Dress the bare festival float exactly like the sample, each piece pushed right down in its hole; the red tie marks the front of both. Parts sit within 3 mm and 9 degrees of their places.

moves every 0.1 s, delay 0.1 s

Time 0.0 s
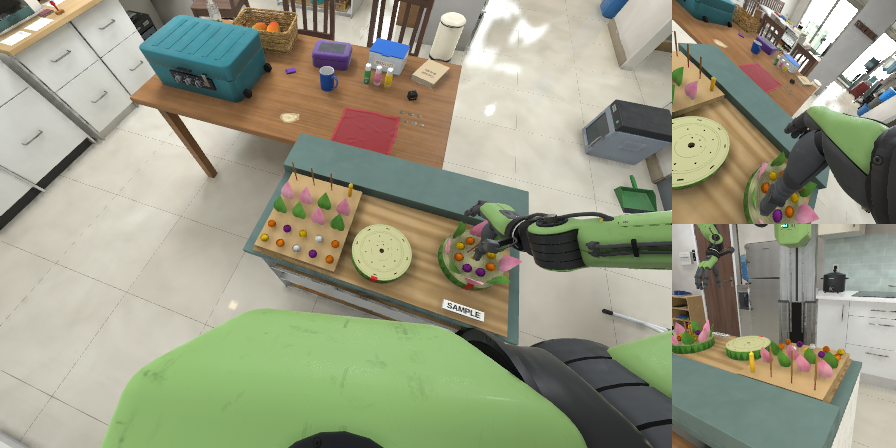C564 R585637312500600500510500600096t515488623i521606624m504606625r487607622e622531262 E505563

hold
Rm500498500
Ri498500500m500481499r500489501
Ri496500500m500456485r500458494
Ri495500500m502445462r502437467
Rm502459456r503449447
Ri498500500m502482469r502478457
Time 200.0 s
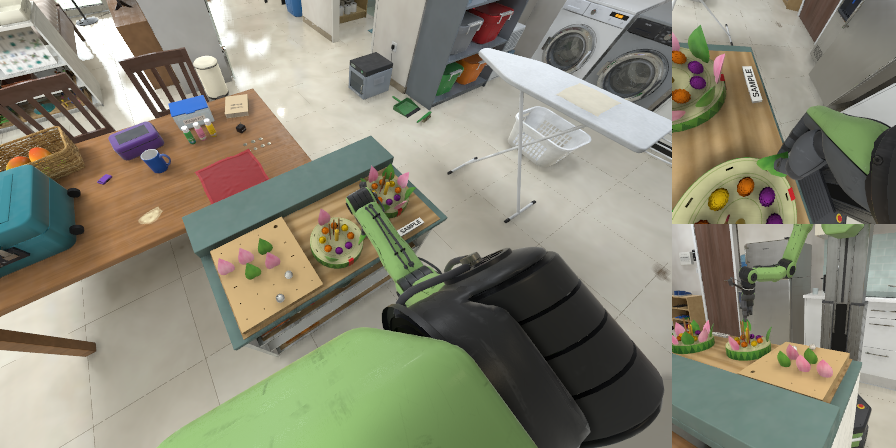C558 R527690358470594516591533476000t516537624i517554625m506545563r490543556e545628288 E472558

R500503500500500500500
R500503500
R500504499
R500504499
R500505499
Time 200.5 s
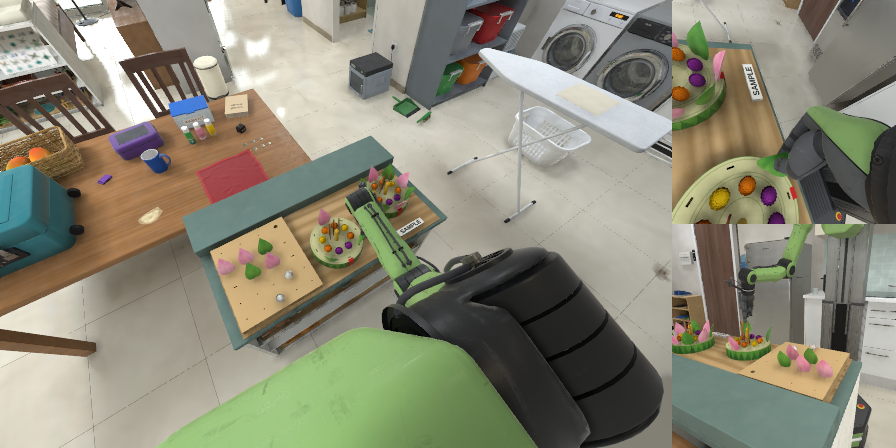C558 R527691359469594516591534475000t516537624i517554625m506545563r490543556e544628289 E472558

R500505500500500500500
R500505500
R500505501
R500506500500500500500
R500506500
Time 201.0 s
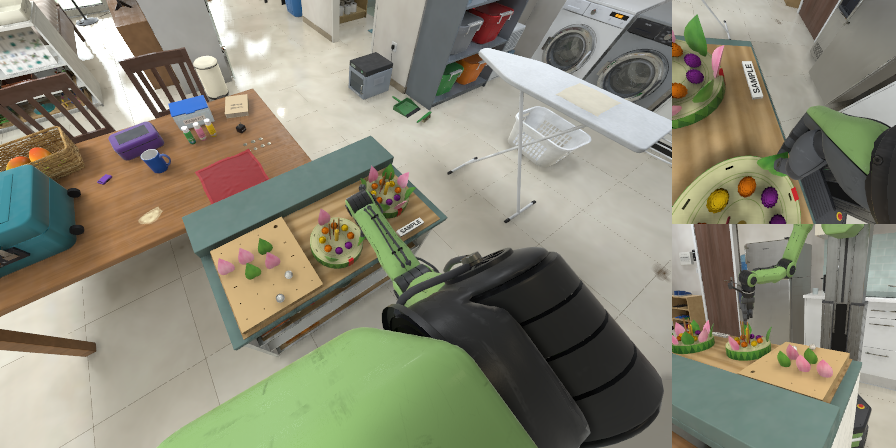C558 R527694359469594516591534475000t516537624i517554625m506545563r490543556e544628289 E472558

R500506500
R500505500500500500500
R500505500
R500504500
hold
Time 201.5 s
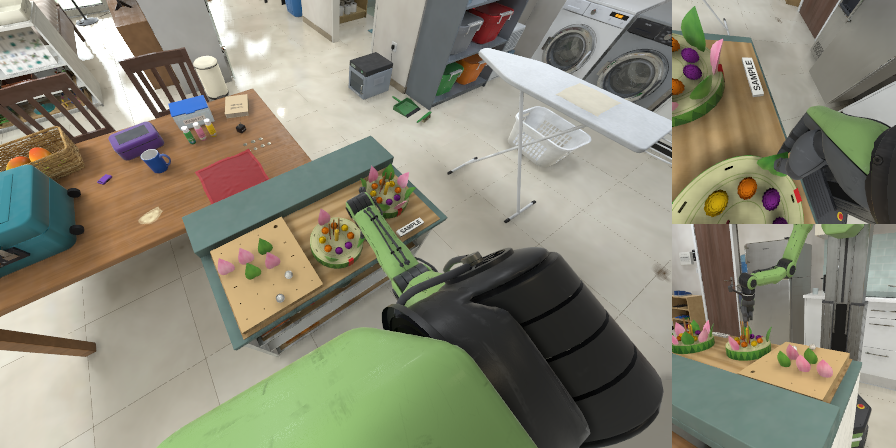C558 R527697359469594515591534475000t516537624i517554625m506545563r490543556e543628289 E472558

hold
Rt501507498i501493498
R499500501t500501500i500499500
Rt500499500i500501500
R500499500t501497500i500502500
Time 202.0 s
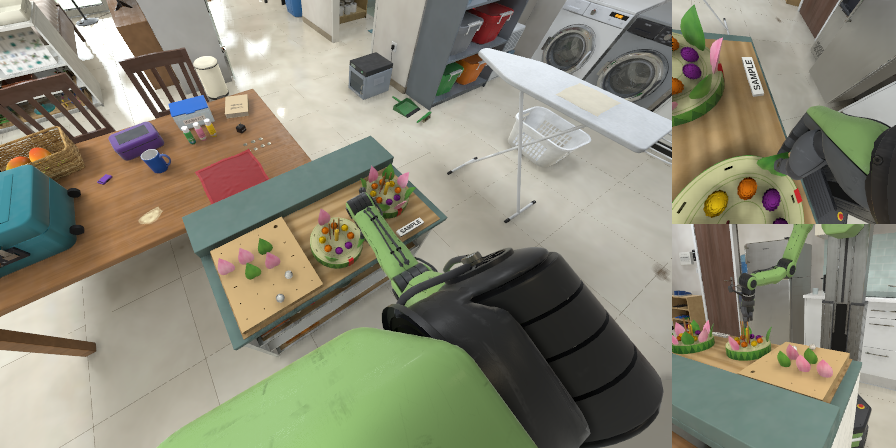C558 R527697359469594515591534475000t515537624i517555626m506545563r490543556e543628289 E472558

R503493499t501497500i500503500
R506487499501500498500t500495500i499507500m500500502r500499501
R507481499r500499505
R508478498500498497500t499498500m500499507r500497506
R510471498497490496500m500499504r500498507
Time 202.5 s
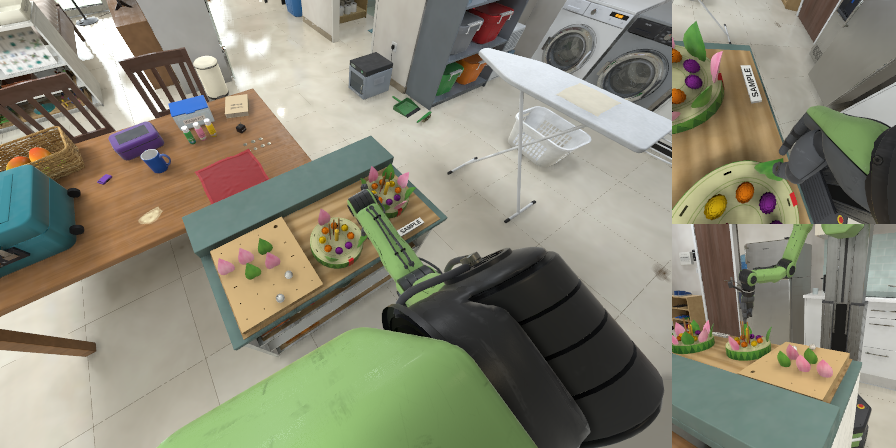C558 R529691358471594516591533476007t516531624i516562626m506545565r490542559e545628288 E472558

R515466497494480495500m500499507r500499505
R525469495490470493500m500500505
R536476492487462490500m500500505r500500502
R542485491484458490500
R543492490481457489500
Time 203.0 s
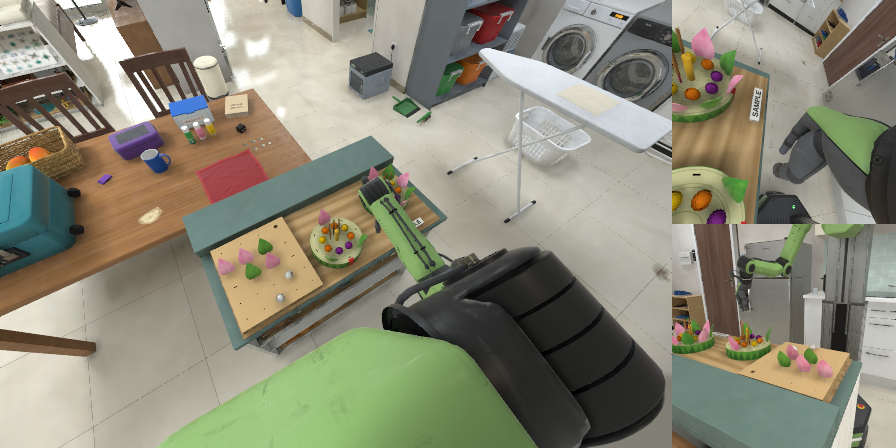C558 R542677354482598489596520517007t515531624i516563626m506543573r490540566e556626288 E472558

R543498490479457489500
R542500489479458490500
R542501488479461490500
R540501488481466490500
R533501490487476492500
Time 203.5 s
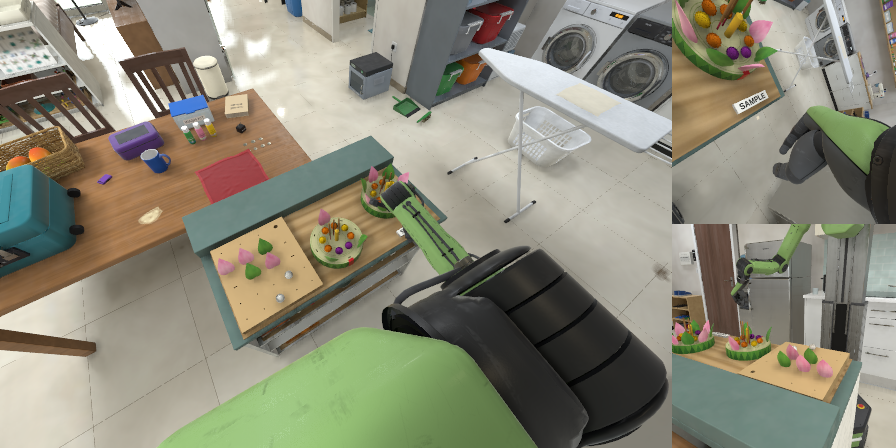C558 R566675348521587455566522572007t515531624i516563626m506543574r490540566e571621285 E472558

R523501493492485495500
R511500496496493497500
hold
hold
hold
